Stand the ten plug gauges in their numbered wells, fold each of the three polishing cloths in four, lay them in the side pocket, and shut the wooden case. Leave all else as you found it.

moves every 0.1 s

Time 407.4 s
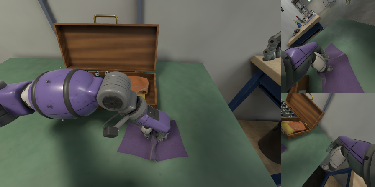C547 R582536309499600500472499596046t515516624i521578625m504578625r488577622e623520228 L509594287500600501400500505009t515469625i521443626m504446625r487444621e411551285 E503546

Lt500492499i500506500m500505500r500505500
L499503500i501506500m500505500r500505500
Lt500499499i501506499m500499500r500505500
L499504500t501492498i500505498m500502499r500504500
Lt502479493i499511495m501505497
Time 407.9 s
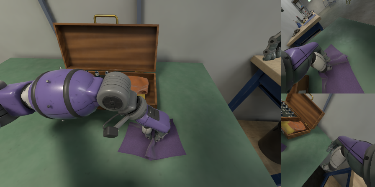C547 R582536309499600500472499596046t515516624i521578625m504578625r488577622e623520228 L509594287500600501400500505002t515466625i521449626m504449625r487451622e411551285 E503546

Lt504469488i498516493m501509496
Lt504466484i498518491m501510495
hold
hold
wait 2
L500502500499500501500
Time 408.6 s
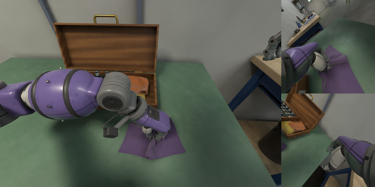C547 R582536309499600500472499596046t515516624i521578625m504578625r488577622e623520228 L509594287500600501400500505000t515464624i520449625m504449625r487451622e411551285 E503546

L500500500
L500496500
L500492500500500501500
L500488500500500502500
L500485500500500502500
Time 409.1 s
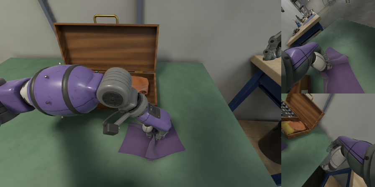C547 R582536309499600500472499596046t515516624i521578625m504578625r488577622e623520228 L508591287498600500400498505000t514464624i520449625m504449626r487452622e412549287 E503546

L500484500500500502500
L500483500499500502500
L501484501499500503500
L501484501500500503500
L501484500500500504500
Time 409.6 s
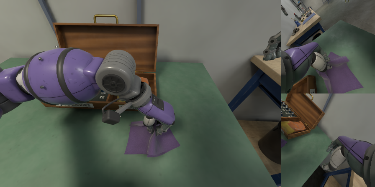C547 R582536309499600500472499596046t515516624i521578625m504578625r488577622e623520228 L508583287494600499400494505000t514464624i520449625m504449626r487452622e414543289 E503546

L500483500500500504500
L501483500500500504500
L501484500500500505500
L500484501501500505500
L500484501501500504500
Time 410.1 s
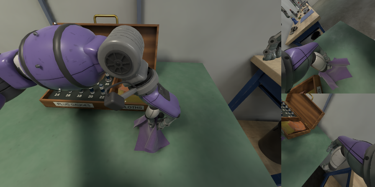C547 R582536309499600500472500596046t515516624i521578625m504578625r488577622e623520228 L508574288485599500401485505000t514464624i520449625m504449626r487452622e419536292 E503546

L499484502500500504500e508484504
L499484503500500505500e508483504
L498484503500500505500e507484503
L497484504500500504500
L495486505500500504500
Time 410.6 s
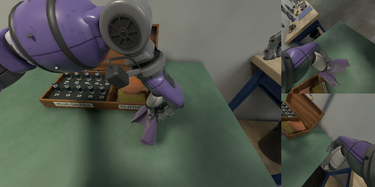C547 R582535309499600500472499596046t515516624i521578625m504578625r488577622e623520228 L507565289478597500403478505000t514464624i520449625m504449626r487452622e422528294 E503546

L495486505501500504500
L495486506501499504500
L495486506500499504500
L494487506500500504500
L494487507500500504500
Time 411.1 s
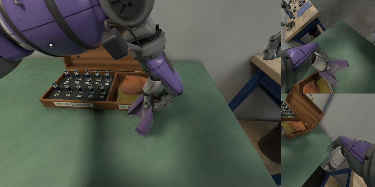C547 R582535309499600500472499596046t515516624i521578625m504578625r488577622e623520228 L504558292471596500404471504000t514464624i520449625m504449626r487452622e424523294 E503546

L494488506500500504500
L495489505500500503500
L497492503500500502500
L498495503501500502500
L499497502
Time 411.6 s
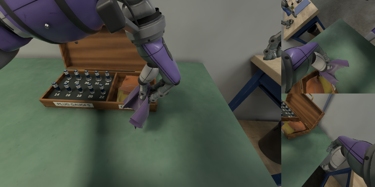C547 R582535309499600500472499596046t515516624i521578625m504578625r488577622e623520228 L501552294466594501406466504000t514464624i520449625m504449626r487452622e425519294 E503546

hold
hold
hold
hold
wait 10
L498499501
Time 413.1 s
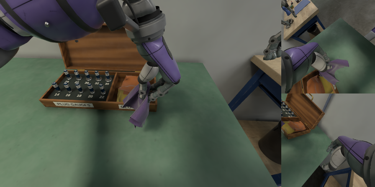C547 R582535309499600500472499596046t515516624i521578625m504578625r488577622e623520228 L501552295465594501406465504000t514464624i520449625m504449626r487452622e425519294 E503546

L497499503
L496499505
L494499506
L492498508
L490498510
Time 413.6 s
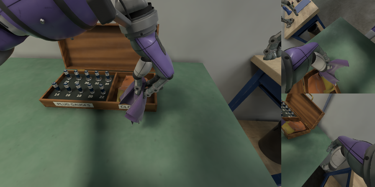C547 R582535309499600500472499596046t515516624i521578625m504578625r488577622e623520228 L498551297465594501406465504000t514464624i520449625m504449626r487452622e422519293 E503546

L489498512500500501500
L487498514
L487497514
L487497514e491497496
L488498514
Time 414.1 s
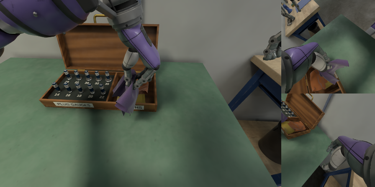C547 R582535309499600500472499596046t515516624i521578625m504578625r488577622e623520228 L492550304465594501406465504000t514464624i520449625m504449626r487452622e418519292 E503546

L488498516
L489499516500500501500
L490499516
L490499517
L491499517
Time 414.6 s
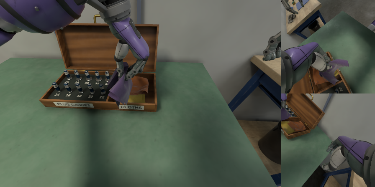C547 R582536309499600500472499596046t515516624i521578625m504578625r488577622e623520228 L485550314464593501407464504000t514464624i520449625m504449626r487452622e416520291 E503546

L492500517501500501500
L492500517
L493500517
L493500518
L493501518
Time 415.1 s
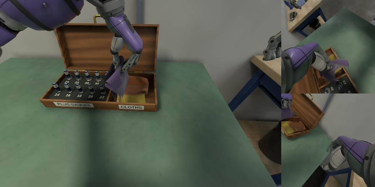C547 R582536309499600500472499596046t515516624i521578625m504578625r488577622e623520228 L481550322464593501407464504000t514464624i520449625m504449626r487452622e417520291 E503546

L493501518500500501500
L494501516
L494500516
L495500513
L496500511
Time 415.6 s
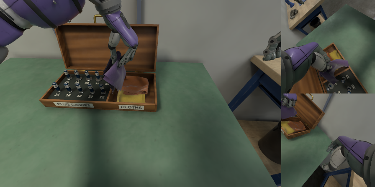C547 R582536309499600500472499596046t515516624i521578625m504578625r488577622e623520228 L478550331463593501407463504000t514464624i520449625m504449626r487452622e419521292 E503546

L496501509
L497501506
L499500503
hold
Le499496499
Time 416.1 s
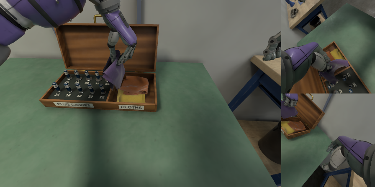C547 R582536309499600500472499596046t515516624i521578625m504578625r488577622e623520228 L477550333463593501407463504000t514464624i520449625m504449626r487452622e420521293 E503546

L500500500
hold
hold
hold
hold
